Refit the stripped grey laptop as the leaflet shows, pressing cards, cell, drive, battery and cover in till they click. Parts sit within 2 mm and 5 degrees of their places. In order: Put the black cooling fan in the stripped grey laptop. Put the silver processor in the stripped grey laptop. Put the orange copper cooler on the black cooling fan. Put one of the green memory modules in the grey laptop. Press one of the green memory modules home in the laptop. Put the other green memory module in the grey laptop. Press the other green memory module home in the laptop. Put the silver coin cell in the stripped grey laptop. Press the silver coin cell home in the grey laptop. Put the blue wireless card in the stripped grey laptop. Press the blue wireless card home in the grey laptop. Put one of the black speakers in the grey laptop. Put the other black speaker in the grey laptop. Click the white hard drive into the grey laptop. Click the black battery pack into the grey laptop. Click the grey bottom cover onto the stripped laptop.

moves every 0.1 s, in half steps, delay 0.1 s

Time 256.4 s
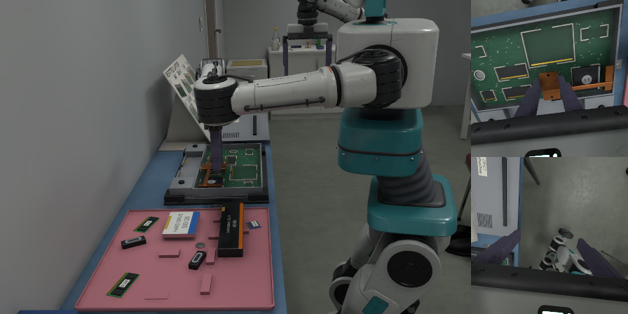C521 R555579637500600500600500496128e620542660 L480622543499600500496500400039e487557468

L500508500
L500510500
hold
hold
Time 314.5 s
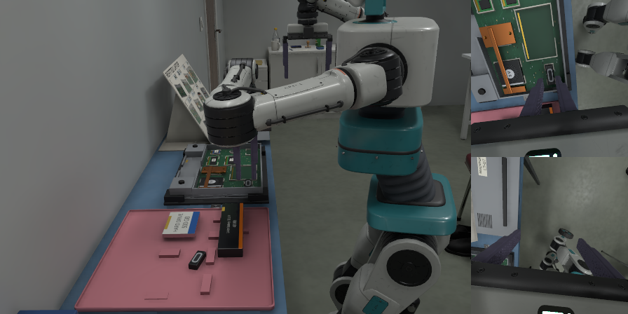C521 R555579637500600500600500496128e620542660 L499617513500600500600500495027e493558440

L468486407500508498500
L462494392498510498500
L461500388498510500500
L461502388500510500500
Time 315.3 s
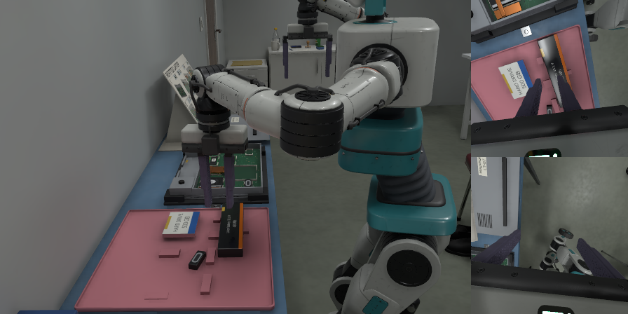C521 R555579637500600500600500496128e620542660 L483615466501600501598500479036e522552404

L462504394498510500500
L467510405498510502500
L474518428498508502500
L483524451
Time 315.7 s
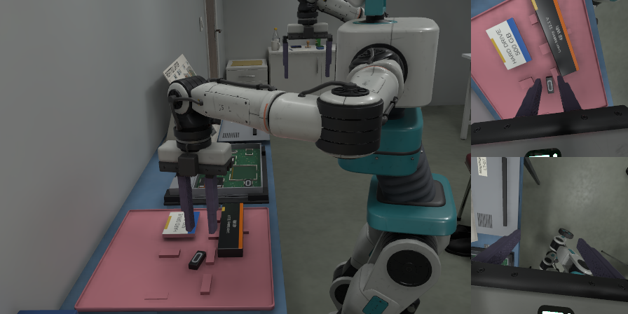C521 R555579637500600500600500496128e620542660 L475616444501600500596499473036e534549398

L491524477
L497518492
hold
L500502500500502500500
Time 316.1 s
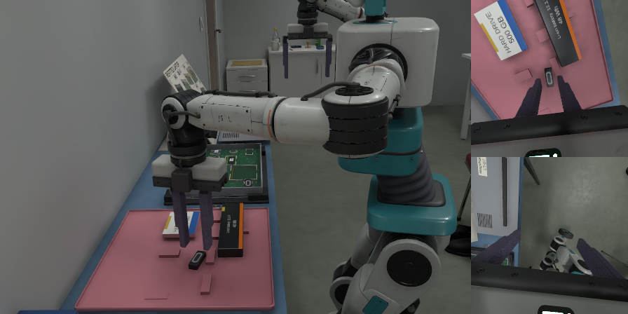C521 R555579637500600500600500496128e620542660 L474621439501600500596499471036e536549398

hold
L500500500500500500500
L500502500
L500512502
L500522502500500502500
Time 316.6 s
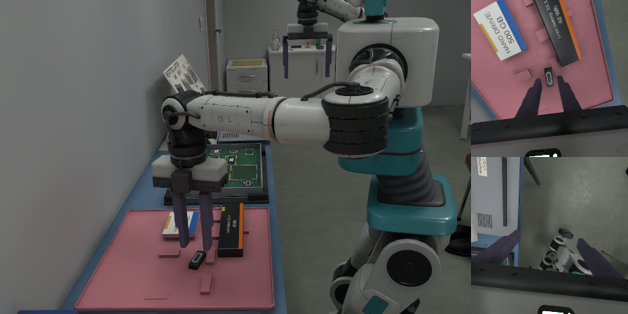C521 R555579637500600500600500496128e620542660 L474621439501600500596499471036e536549398

L498526500
L500524500
L500520500
L500512500
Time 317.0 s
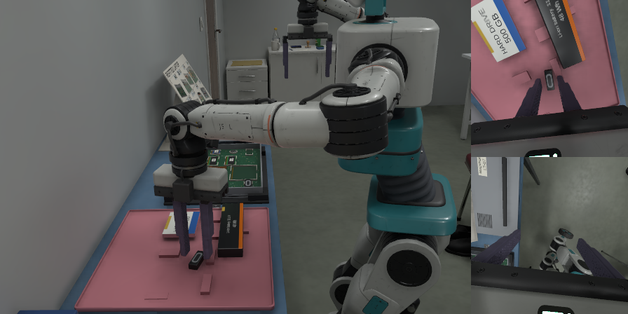C521 R555579637500600500600500496128e620542660 L474626439500600500596500471036e535549398

L500506500
L500502500
hold
L500500500500500500471
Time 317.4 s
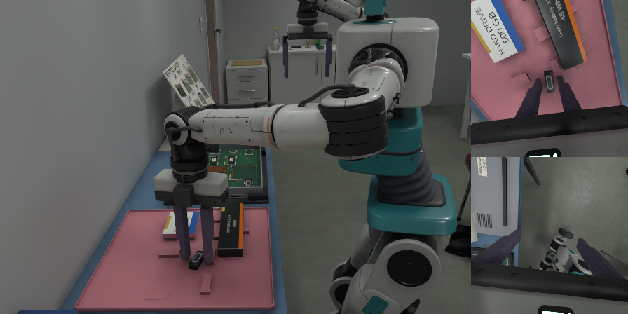C521 R555579637500600500600500496128e620542660 L474628439500600500596500471036e535550398

hold
hold
hold
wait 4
L500490500
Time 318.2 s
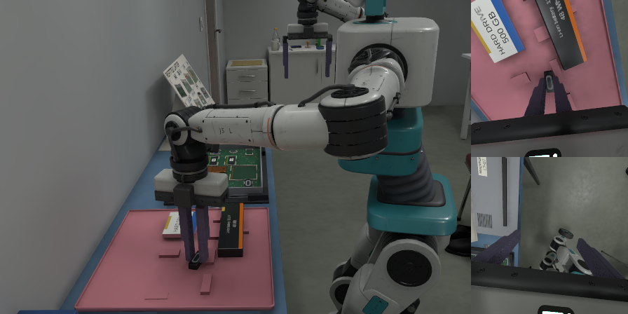C521 R555579637500600500600500496128e620542660 L474628439500600500596500471017e535550398

L500478500
L500462502
L499450506
L505448521500498500500
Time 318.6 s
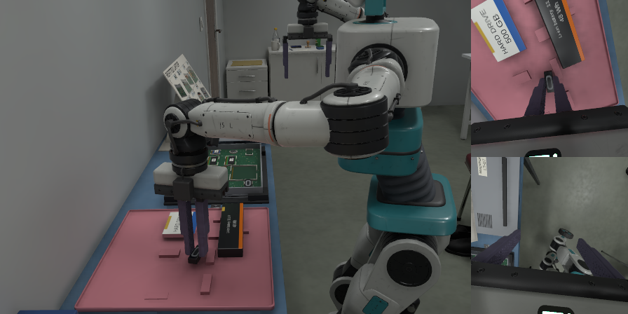C521 R555579637500600500600500496128e620542660 L473622440500600500596500471017e536549398

L510454544
L514470571500496498500
L519484594500496498500
L523494610500496498500e437508532
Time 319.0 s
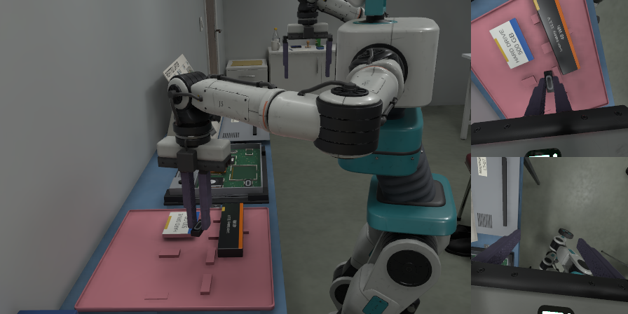C521 R555579637500600500600500496128e620542660 L476614449500600500596500473017e532550399

L524500616500494498500e428506543
L526500619500494498500e424506550
L526500619502494500500
L526500619502494500500
